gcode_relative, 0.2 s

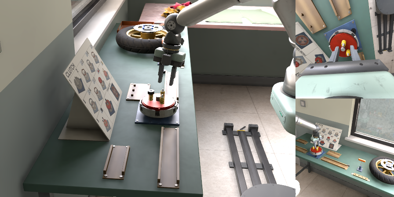R 590 76 135, 11 6 -99, -94 32 -9, 35. Base. Camera 586 1380 700, 5 -90 -44, -100 -6 2

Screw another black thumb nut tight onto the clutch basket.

G91 G1 X-10.4 Y-4.8 Z-3.9 A-1.5 B-2.4 C19.4 S35.2
